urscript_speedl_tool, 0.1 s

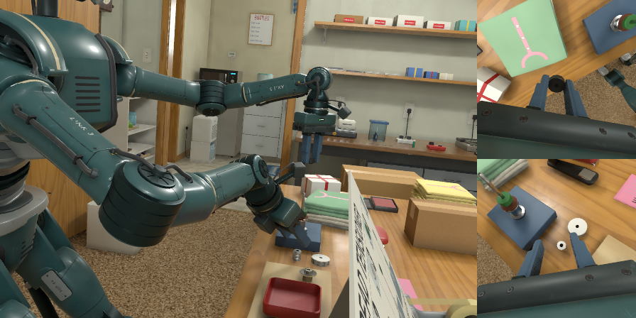R 148 328 879, 55 70 44, 62 1 -78, 44. L 211 211 1161, 0 100 0, -83 0 -55, 26. Base. Camera 380, 2 19 98, 100 -9 0

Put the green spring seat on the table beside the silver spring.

speedl(in_tool([0.162, -0.113, -0.027, 0.13, 0.00, -0.13]), a=5) # right
rq_move(150) # right
speedl(in_tool([0.000, 0.000, 0.000, 0.00, 0.00, 0.00]), a=5) # left
rq_move(227) # left
set_base([0.000, 0.000, 0.00])
